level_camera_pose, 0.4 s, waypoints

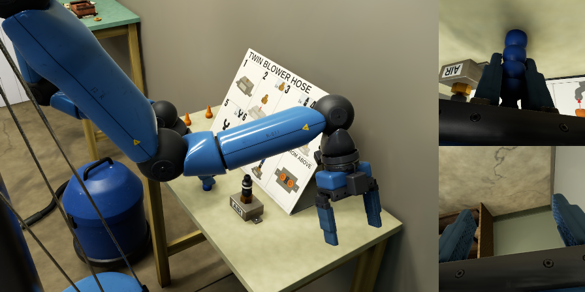R 249 595 593, 20 89 -41, 90 0 44, 94. L -33 737 937, 52 85 -6, 12 0 99, 26. Camera 779, -1 56 83, 100 1 0
R562649398520589459590500544094 L492684484552585494512500599026

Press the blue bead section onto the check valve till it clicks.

L492678484552585493513500599000
